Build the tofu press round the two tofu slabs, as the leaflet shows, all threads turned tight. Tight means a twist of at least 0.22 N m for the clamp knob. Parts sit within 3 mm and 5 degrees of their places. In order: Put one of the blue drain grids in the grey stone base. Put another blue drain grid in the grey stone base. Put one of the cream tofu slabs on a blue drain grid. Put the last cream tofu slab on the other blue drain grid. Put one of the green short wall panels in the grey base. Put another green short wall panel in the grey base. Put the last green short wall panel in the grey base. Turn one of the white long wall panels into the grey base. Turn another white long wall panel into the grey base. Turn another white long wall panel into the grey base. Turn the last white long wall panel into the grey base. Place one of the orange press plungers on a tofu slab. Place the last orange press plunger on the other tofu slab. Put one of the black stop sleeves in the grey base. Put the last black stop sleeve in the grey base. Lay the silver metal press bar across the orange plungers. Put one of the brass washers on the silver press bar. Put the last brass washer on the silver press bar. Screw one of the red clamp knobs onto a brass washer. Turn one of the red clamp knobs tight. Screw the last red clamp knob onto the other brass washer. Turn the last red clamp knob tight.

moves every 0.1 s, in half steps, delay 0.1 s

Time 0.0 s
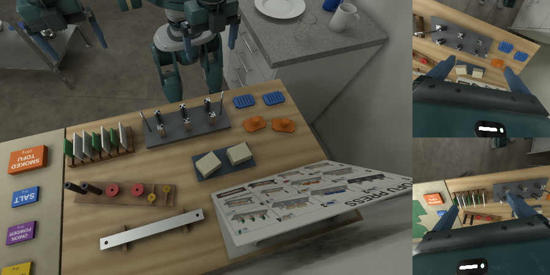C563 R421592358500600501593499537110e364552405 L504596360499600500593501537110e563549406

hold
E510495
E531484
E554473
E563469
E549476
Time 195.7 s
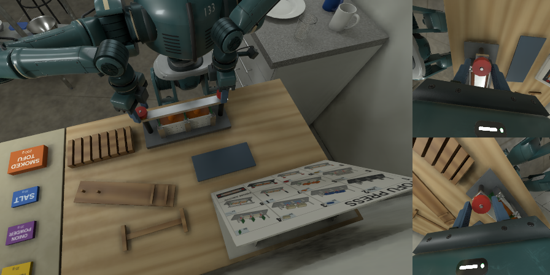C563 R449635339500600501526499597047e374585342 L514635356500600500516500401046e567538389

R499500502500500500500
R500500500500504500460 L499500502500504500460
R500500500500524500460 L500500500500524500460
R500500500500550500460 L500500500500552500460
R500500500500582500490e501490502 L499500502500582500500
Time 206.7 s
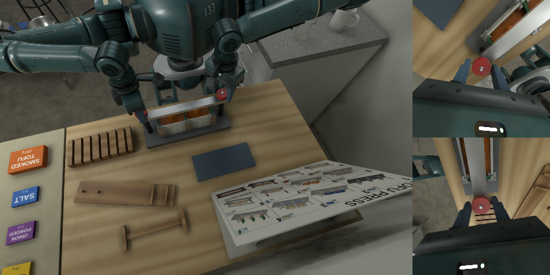C563 R450636339500600500558500419047e374580344 L514635356500600500411500545046e582559377

R500500500499386502500e501508498 L499500502498386501500e483466516
R500500500501386502500 L500498500498384501500
R500500500502386501500 L500498500499384502500e477462521
R500500500500384500500 L500500500500386500500
R501500498500384500500e501504498 L500500500498386499500
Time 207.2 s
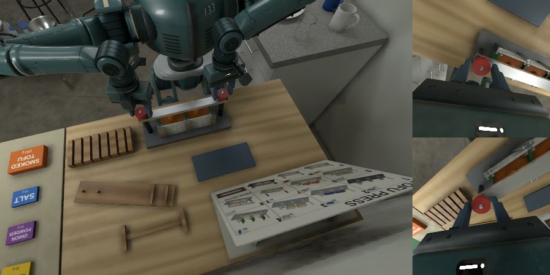C563 R450636339500600501599500515047e374583343 L514635356500600500420500440046e577549382

R500502500499386502500 L500500500498386501500
R500500500499390502500 L502500501498390501500
R500500500500410500500 L500500500500410500500
R500500500500436500500e499498502 L500500500500436500500
R500500500500466500500 L500500500500466500500
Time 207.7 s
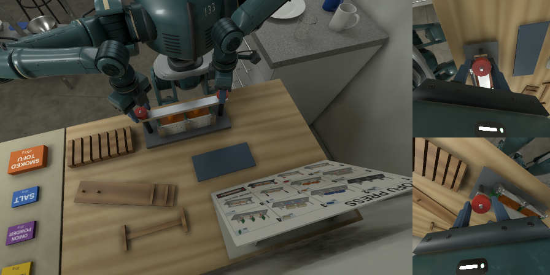C563 R450636339501600501543499590047e374585342 L514635356500600500504500400046e569540388

R500500500500490500500 L499500502500490500500
R500500500 L500500500
hold
R500500500500502500460 L500500500500504500460
R500500500500520500460 L500500500500524500460
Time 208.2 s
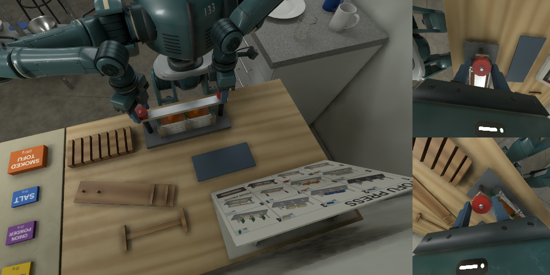C563 R449636339501600501534499594047e374584343 L514635356500600500513500401046e569540388

R500500500500542500460 L500500500500548500460
R500500500500566500490 L499500502502574501490
R500500500500586500490 L499500502502596499490
R500500500500594500490e501490502 L500500500502606499490
R500500500500596500500 L500500500504608499500e526534480
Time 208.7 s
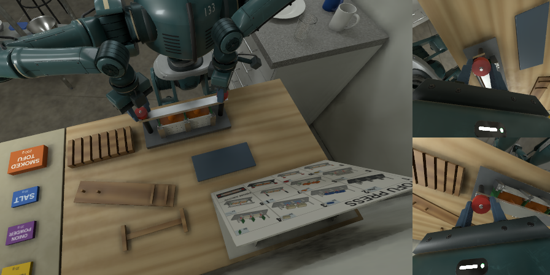C563 R449636339500600501580500560038e375583343 L514635356501600499451499413038e576547383

R500500500501596498500 L500500500504608499500
R500500500499594498500 L500500500502606499500
R500500500499594498500 L499500502502606499500
R502500501499596498500e499490504 L500500500503606497500
R502500501499596498500 L500500500503606497500
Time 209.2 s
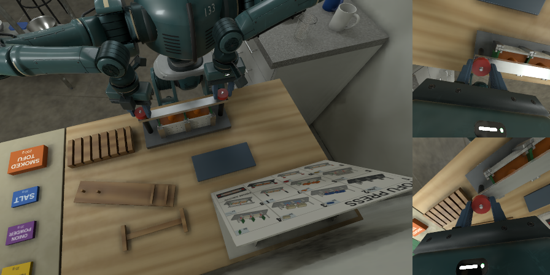C563 R449636339499600501596501473038e375581343 L514635356500600499400500498038e582557378

R502500501499594498500 L500500500503606497500e511528484
R502500501499594498500 L500500500503606497500
R502500501499596498500e498490506 L500500500501606498500
R502500501499596498500 L500500500501608498500
R502500501497594497500 L500500500501608498500e505522489
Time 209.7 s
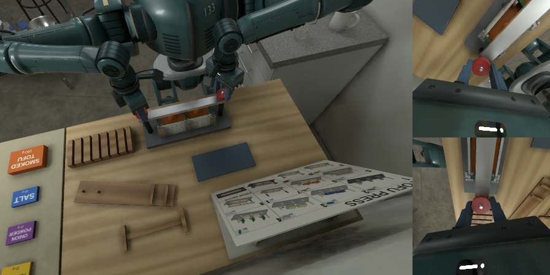C563 R449636339499600502537502407038e375579344 L514635356500600500446500584038e585566374

R502500499497594497500 L500500500501606498500
R502500499498596499500e499490504 L500500500501606498500
R502500499498596499500 L500500500501606498500
R502500499498594499500 L500500500501606498500
R502500499498584499500e501490504 L500500500502596499500e502518492
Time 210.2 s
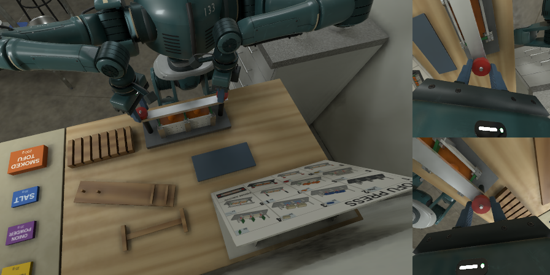C563 R449636339500600502449501414038e375578345 L514636356500600499544501590037e587573372

R502500499498574499500 L500500500502582499500
R502500499498564499500 L500500500502568499500
R502500499498556499500 L500500500502558499500
R502500499498552499500 L501500498502554499500
R502500499498550499500e501488502 L501500498502552499500e499506496
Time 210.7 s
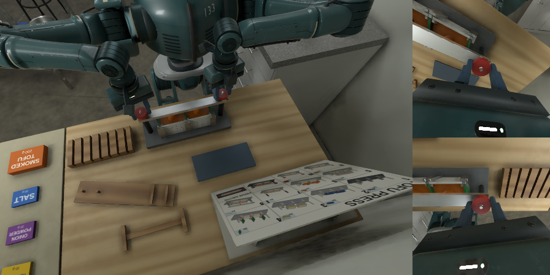C563 R449636339500600501408501462038e375576346 L514636356500600499591500540037e587578370

R502500499498552499500 L500500500500552500500
R502500499498550499500 L500500500501550498500
R502500499498536499500 L500500500502538499500
R501500498498524499500 L500500500502526499500
R501500498500520500500 L500500500500520500500
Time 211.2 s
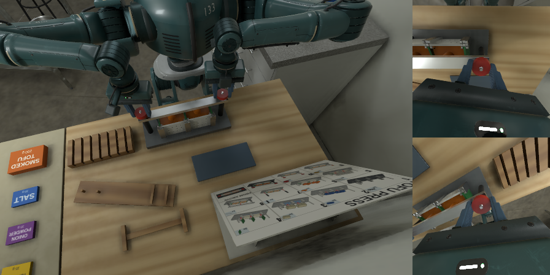C563 R449636339500600501400500502038e375575346 L514636356500600500600500501036e588580369

R500500500500492500500 L500500500500492500500
hold
hold
hold
hold
R500500500500510500500
